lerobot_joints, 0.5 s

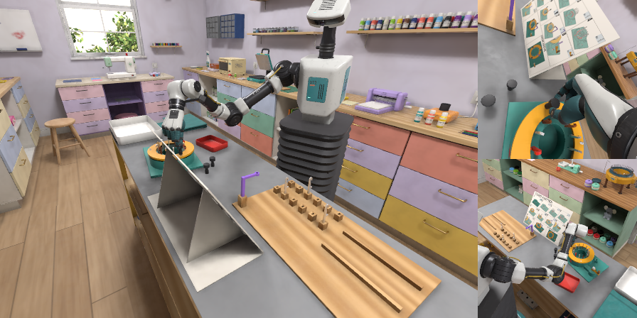R joints 45 36 89 52 -95 -23, 578 -399 122, -1 -1 -100, 88 48 -1, 9, tips 15 30 124, 15 65 125, 7 43 65, -10 41 57, -21 40 52. Torso joints 270. Base. Camera 1183 262 504, -75 -47 -46, -53 85 1
{"j1.pos": 44.9, "j2.pos": 35.6, "j3.pos": 88.5, "j4.pos": 51.5, "j5.pos": -94.9, "j6.pos": -23.4, "grip.pos": 9, "thumb_x.pos": 15.2, "thumb_y.pos": 30.2, "thumb_z.pos": 124.2, "index_x.pos": 15.4, "index_y.pos": 64.8, "index_z.pos": 125.0, "middle_x.pos": 6.7, "middle_y.pos": 43.3, "middle_z.pos": 64.7, "ring_x.pos": -9.6, "ring_y.pos": 40.9, "ring_z.pos": 57.3, "little_x.pos": -21.3, "little_y.pos": 40.4, "little_z.pos": 52.1, "t1.pos": 269.7, "forward.pos": 0.0, "left.pos": 0.0, "turn_left.pos": 0.0}

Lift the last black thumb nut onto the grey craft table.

{"j1.pos": 60.4, "j2.pos": 32.7, "j3.pos": 64.0, "j4.pos": 61.0, "j5.pos": -110.1, "j6.pos": -64.5, "grip.pos": 0, "thumb_x.pos": 17.3, "thumb_y.pos": 51.3, "thumb_z.pos": 117.2, "index_x.pos": 18.5, "index_y.pos": 44.9, "index_z.pos": 118.1, "middle_x.pos": 6.7, "middle_y.pos": 44.7, "middle_z.pos": 62.6, "ring_x.pos": -10.2, "ring_y.pos": 42.5, "ring_z.pos": 55.7, "little_x.pos": -21.4, "little_y.pos": 41.7, "little_z.pos": 50.8, "t1.pos": 269.7, "forward.pos": -0.1, "left.pos": 0.0, "turn_left.pos": 0.0}
